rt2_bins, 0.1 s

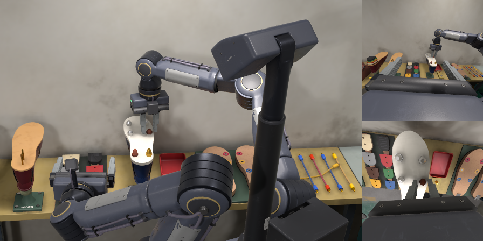R 606 -148 186, 0 0 -100, -32 -95 0, 27. L 321 224 373, 81 -59 -7, -59 -81 2, 110. Base. Camera -707 751 1207, 67 -52 -53, -60 -80 4

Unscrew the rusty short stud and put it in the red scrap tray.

0 128 128 127 128 128 83 192 128 128 128 128 128 128 0 128 128 128
